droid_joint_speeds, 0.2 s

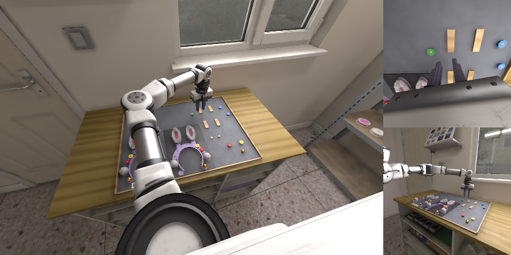R joints -14 95 97 72 83 85 112, 820 -231 66, 0 0 -100, 19 -98 0, 26. Torso joints 608. Base. Camera 245 -20 596, 63 -17 -75, -26 -96 0

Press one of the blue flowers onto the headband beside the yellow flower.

[-0.01, 0.01, -0.01, 0.03, 0.00, 0.00, -0.01, 0.77, 0.000, -0.031, -0.186, 0.01]
